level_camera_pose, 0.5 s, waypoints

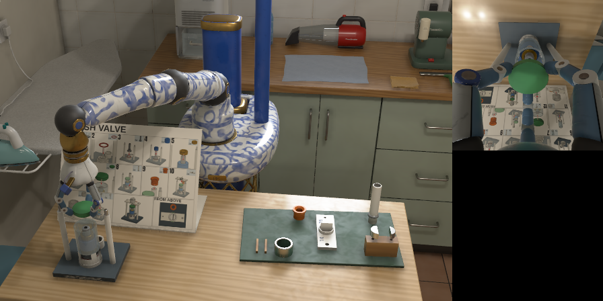R -373 910 1268, -1 100 0, -79 0 61, 51, tips 0 -32 145, 29 18 146, -29 17 146. Base. Camera 1102, -1 51 86, 100 1 0
R407727567499600500421500561051t500500500i500500500m500500500 B500500500

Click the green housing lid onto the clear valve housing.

R406735566499600499421500561036t500532484i459478473m541477473
